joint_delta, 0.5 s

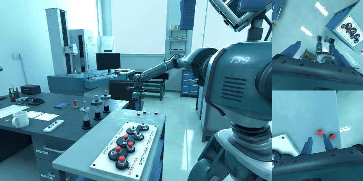R joints 72 98 -94 102 -92 68 -146, 306 -533 58, 0 1 -100, -50 -87 -1, 36. L joints -11 140 46 96 144 -103 40, 341 239 492, 0 0 -100, 0 -100 0, 110. Torso joints 418. Base. Camera 462 427 445, -14 -96 -26, -99 14 0

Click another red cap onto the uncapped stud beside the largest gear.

R498487459470498456484500 B500500500
